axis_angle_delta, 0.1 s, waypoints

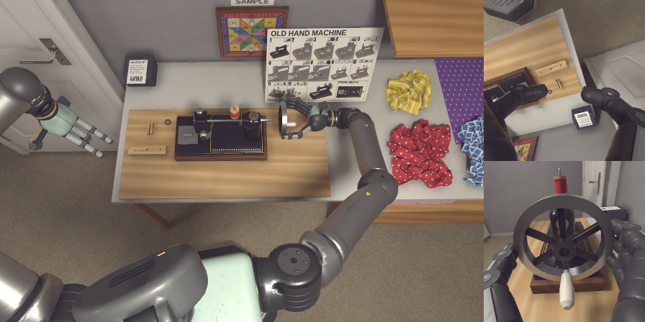R 583 -366 183, 17 99 0, 99 -17 0, 114, tips 0 -67 145, 23 59 147, 0 65 147, -23 59 147. L 545 267 367, -1 0 -100, 56 83 0, 38, tips 0 29 129, 23 -102 129, 0 -27 131, -23 -103 129. Base. Camera 89 -134 1199, 34 -5 -94, -18 -98 -1

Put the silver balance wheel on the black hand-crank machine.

right position: 0.0 0.1 0.1; gripper: 9.9; thumb: 0.0 3.0 0.3; index: 0.0 -1.5 0.1; middle: 0.0 -1.6 0.2; ring: 0.0 -1.5 0.2
left position: 0.0 0.1 0.0; rotation: 0.17 -0.13 -0.98 0.3; gripper: 3.8; thumb: 0.0 0.0 0.0; index: 0.0 0.0 0.0; middle: 0.0 -0.1 0.0; ring: 0.0 0.0 0.0
base: 0.0 0.0 -0.1
